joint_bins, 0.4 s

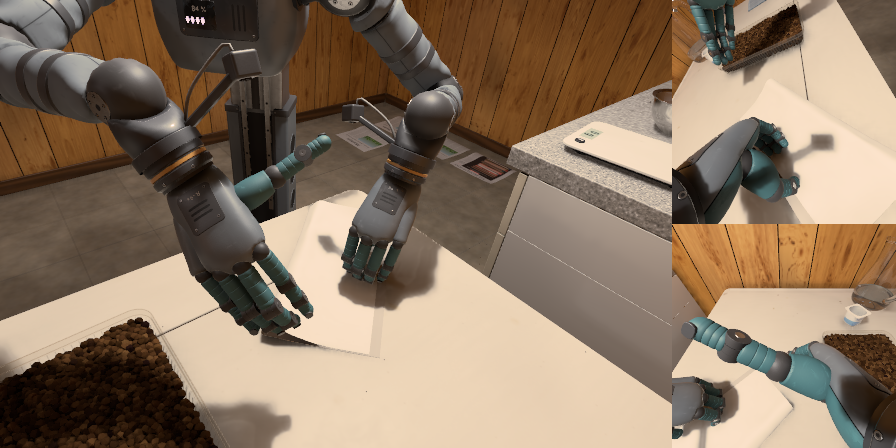R joints 70 6 -76 77 -110 56 -128, 445 174 883, -38 41 -83, 87 47 -17, 83, tips 123 8 35, 21 105 125, 4 107 125, -12 107 122, -29 104 102. L joints -25 41 18 129 56 -81 -4, 285 260 782, -23 -5 -97, -91 37 20, 46, tips 15 -16 124, 21 -78 125, 4 -76 125, -13 -79 121, -28 -80 109. Torso joints 685. Camera 771 253 1192, -80 -6 -60, -12 99 6

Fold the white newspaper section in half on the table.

128 128 128 128 128 128 128 219 128 128 128 128 128 128 128 128 128 128 128 128 128 128 128 148 110 110 134 86 116 182 135 128 128 128 128 128 128 128 126 128 128 130 129 128 128 128 128
